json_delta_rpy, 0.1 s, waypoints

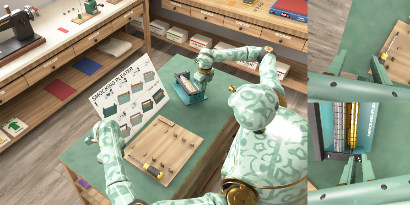R 441 -402 92, 0 0 -100, -34 -94 0, 15. L 542 260 184, 0 0 -100, 0 -100 0, 52. Base. Camera 107 659 1097, 37 -60 -71, -87 -49 -4

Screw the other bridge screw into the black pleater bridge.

{"right": {"position": {"x": 0.4, "y": -0.5, "z": 0.0}, "rotation": {"roll": 0.0, "pitch": 0.0, "yaw": 2.6}}, "left": {"position": {"x": -0.2, "y": -0.4, "z": 0.0}, "rotation": {"roll": 0.1, "pitch": 0.0, "yaw": 0.0}}, "base": {"forward": 0.1, "left": 0.1, "turn_left": 0.0}}
